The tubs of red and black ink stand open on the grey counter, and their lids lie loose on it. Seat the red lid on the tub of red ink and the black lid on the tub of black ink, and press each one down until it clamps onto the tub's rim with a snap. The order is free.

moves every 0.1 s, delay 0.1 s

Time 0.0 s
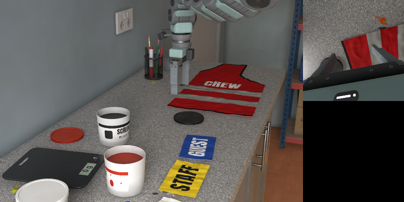C520 R528619609500600500540500592110e539536556

hold
R500501496
R502503489
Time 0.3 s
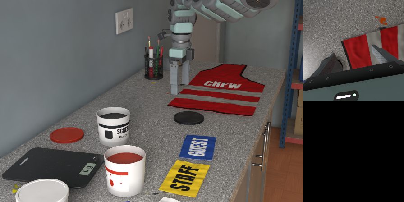C520 R528619609500600500540500592110e539536555

R503505479
R504507470
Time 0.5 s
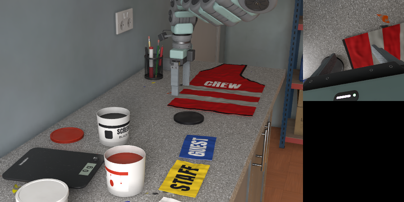C520 R529620605500600500540500592110e536539551

R506509460
R508510452
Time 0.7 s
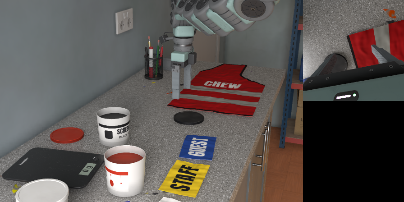C520 R529621599499600500539500592110e533542547

R508509453
R507508457e480508461
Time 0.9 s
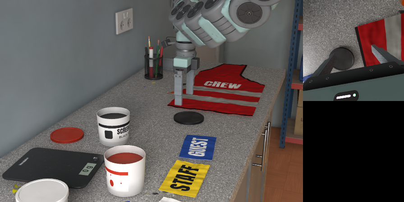C520 R531623589499600501540500592110e527546537

R506506466e483500470
R504504475
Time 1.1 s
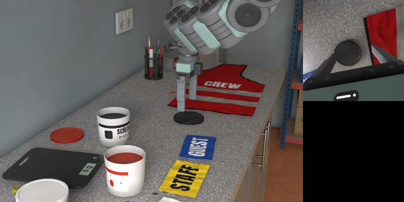C520 R532625579499600501540500592110e521548525

R503502486
hold
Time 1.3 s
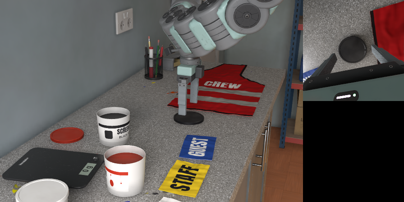C520 R532625576499600500540500592110e520548523

hold
hold
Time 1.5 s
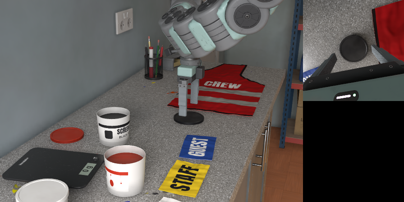C520 R533625575500600500540500592110e520549522

hold
R500504500
R500509500
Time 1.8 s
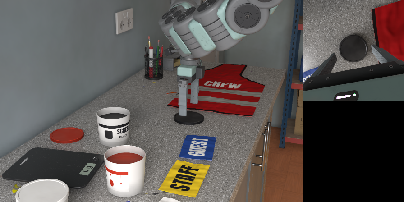C520 R533625575500600500540500592110e520549522

R500514499
R500517500
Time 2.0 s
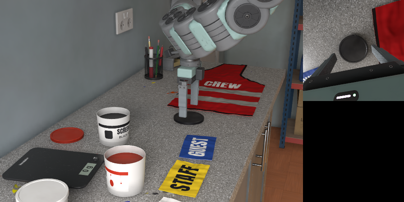C520 R533628575500600500540500592110e521550522

R500516500
R500511499
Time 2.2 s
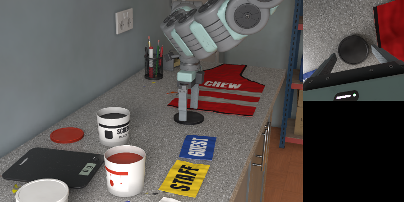C520 R533632575500600500539500592110e522552522

R499505499
R500502500
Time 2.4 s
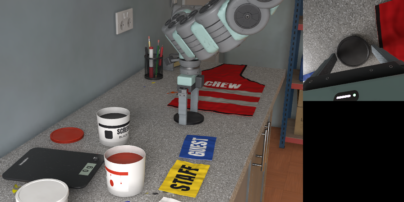C520 R533633575500600500539500592110e522553522

hold
hold
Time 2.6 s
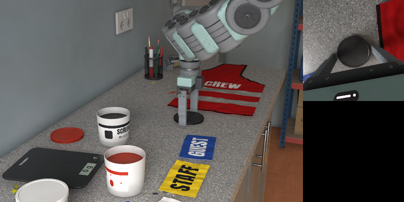C520 R533634575500600500540500592110e522553522

R500500500500500500460
R500500500500500500460
R500500500500500500460
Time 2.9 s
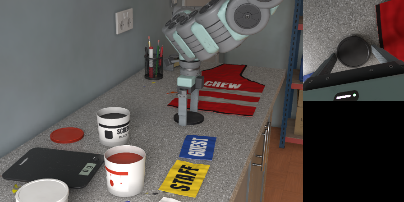C520 R533634575500600500540500592110e522553522

hold
R500500500500500500460
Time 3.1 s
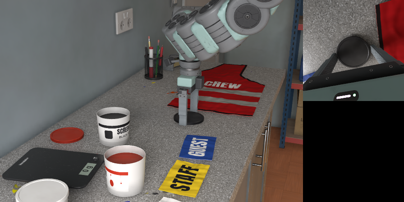C520 R533634575500600500540500592101e522553522

R500500500500500500490
R500499499500500500490
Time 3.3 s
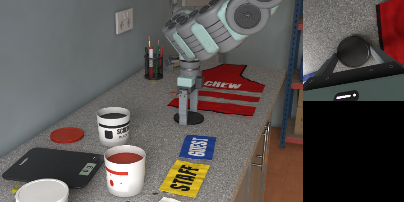C520 R533634575500600500540500592100e522553522

R497493497500500500490
R493486495
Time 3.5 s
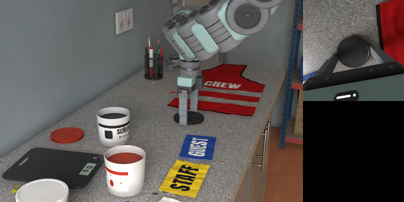C520 R532633575500600500540500592100e521552521

R488476493
R484468489e480480491
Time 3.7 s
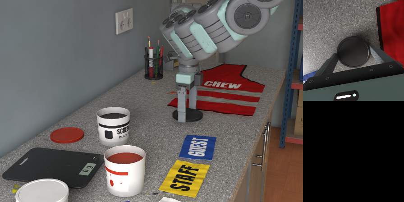C520 R531630574500600501540500592100e520552521

R478462484e474475487
R473461480
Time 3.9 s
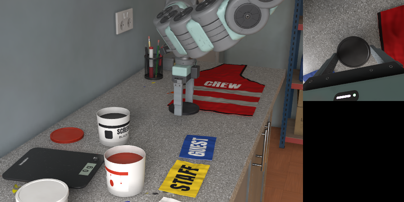C520 R526620571499600501540499592100e513545517

R466465475
R462470473
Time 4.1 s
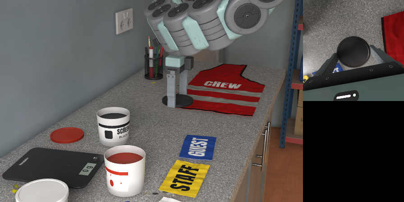C520 R519612566500600501540499592100e507540512

R458479470
R457486469e478494470
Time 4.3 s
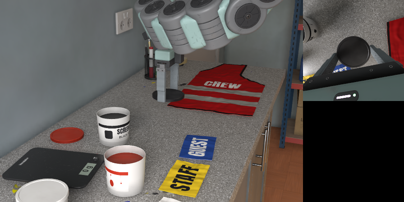C520 R510607560500600501540500592100e501537506

R456493468
R455497469e483500469
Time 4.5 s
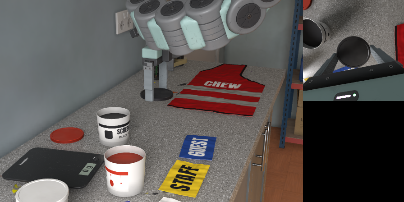C520 R501606553500600500540500592100e497536499

R455501468e485501471
R456501468e486499472
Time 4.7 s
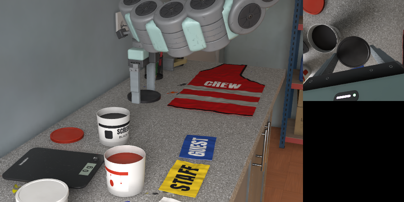C520 R491606547500600500540500592100e493537492

R459502470e489499474
R465503474e492504480
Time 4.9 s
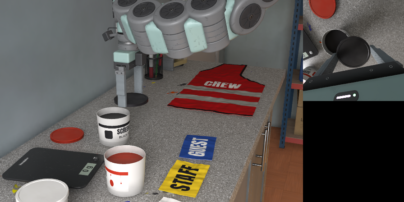C520 R482606540500600500540500592100e491536487

R475505481e496506486
R483505487
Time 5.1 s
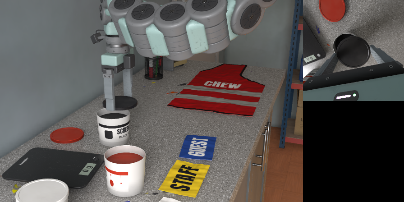C520 R477607537500600500540500592100e490537485

R491503494
hold
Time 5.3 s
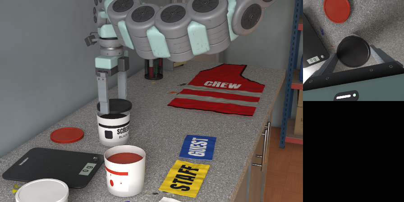C520 R474608534500600500539500592100e489538482

R500500500
hold
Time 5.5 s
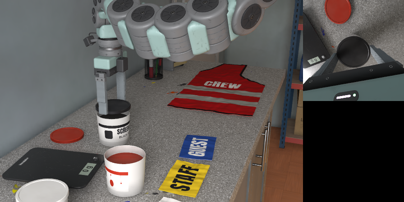C520 R474608534500600500540500592100e489538482

R500501500
R500504502497500501500
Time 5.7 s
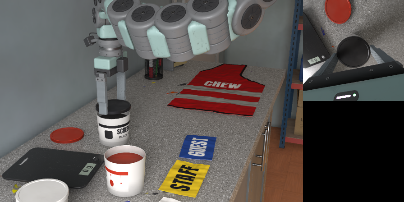C520 R474608534500600500540500592100e489538482

R501507503494500503500
R501507504493500503500
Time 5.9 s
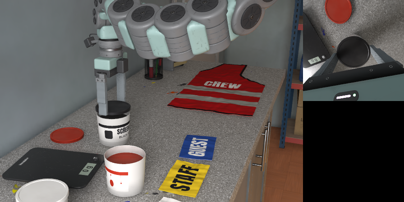C520 R474609535499600497539503592100e489538483

R500506501493500503500
R499503499
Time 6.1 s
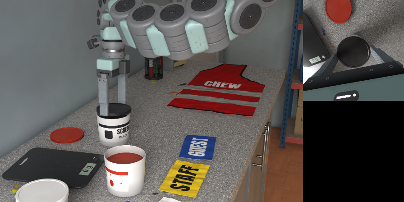C520 R474611536496600491539510591100e491539490

R500502497
R499501496
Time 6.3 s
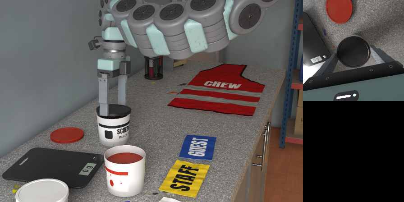C520 R474611535495599490539511591100e491539490

R499501496501500499500
R498502496503500498500
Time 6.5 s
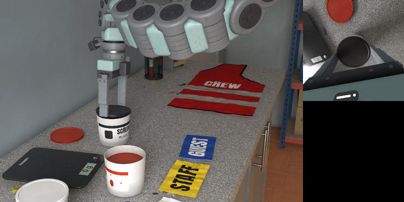C520 R474611535495599490539511591100e491539490

R498503496505500498500
R499504497506500498500
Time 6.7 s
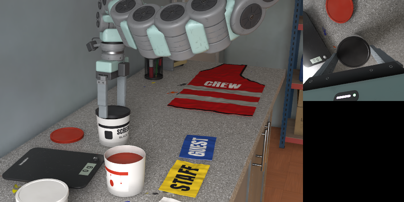C520 R473612534498600494540506592100e490540486

R500504499506500498500
R500505499504500498500
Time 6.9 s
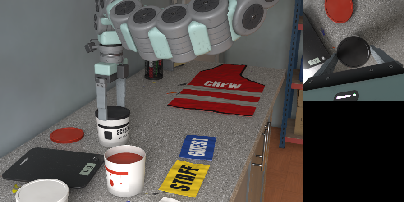C520 R473613534499600498540503592100e490540484

R500505499
R500507499
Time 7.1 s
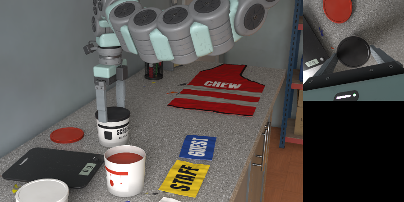C520 R473613533500600500540500592100e490541481

R501510499
R501512499
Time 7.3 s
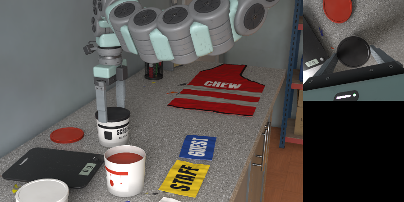C520 R473613533500600500540500592100e490541481

R501514499
hold
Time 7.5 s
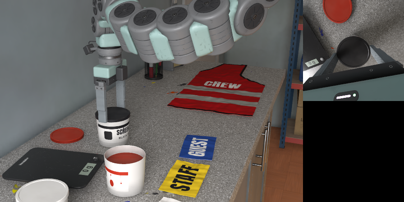C520 R473614533500600500540500592100e491541481

R501514498
hold
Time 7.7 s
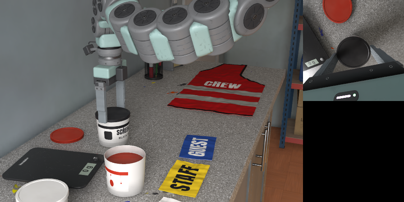C520 R473614533500600500540500592100e491541482

hold
R501508499
R500503499
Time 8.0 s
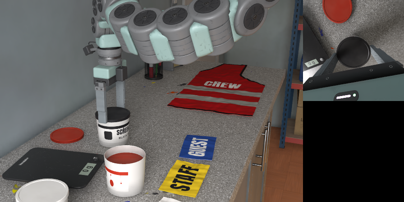C520 R473614533500600500540500592100e490541481

R500500500
R500499500
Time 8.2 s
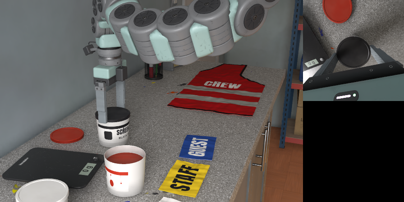C520 R473614533500600500540500592100e490542482

R500498500
hold
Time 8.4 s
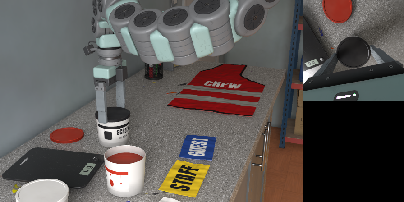C520 R473614533500600500540500592100e490542482

hold
hold
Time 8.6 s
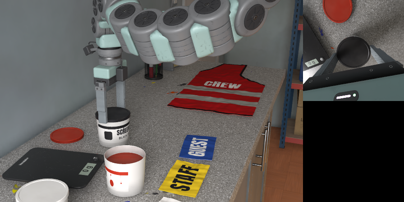C520 R474614533500600500540500592100e490541482

R500499500500500500510
R500500500
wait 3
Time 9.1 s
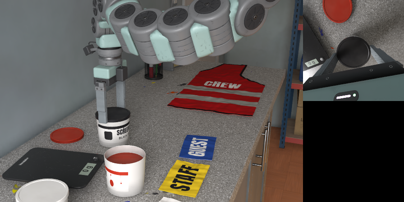C520 R473614533500600500540500592100e491541481

hold
hold
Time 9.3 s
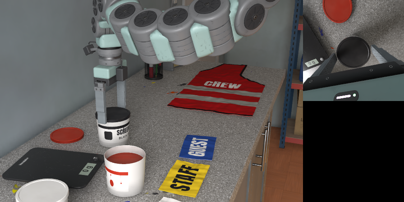C520 R473614533500600500540500592110e491541482

R500500500
R500496500
R499490500e497492498
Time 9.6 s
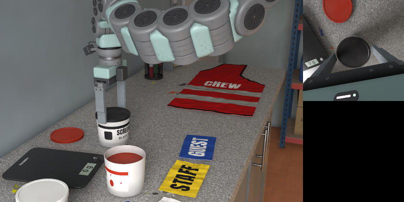C520 R474614533500600500540500592110e490541481

R495483501e493487501
R488479503
